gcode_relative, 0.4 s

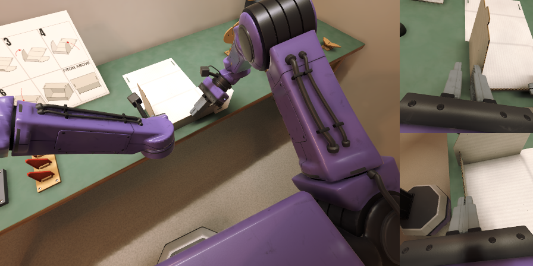R 522 -193 49, -10 76 -64, 99 13 0, 1. L 519 -34 86, 76 0 -64, 0 -100 -1, 20. Camera 114 -29 579, 51 -23 -83, -41 -91 0

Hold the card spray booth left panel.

T1 G91 G1 X0.0 Y0.0 Z0.0 A0.0 B0.0 C0.0 S0.0
T2 G91 G1 X-13.5 Y-19.2 Z28.7 A0.0 B0.0 C5.6 S19.8
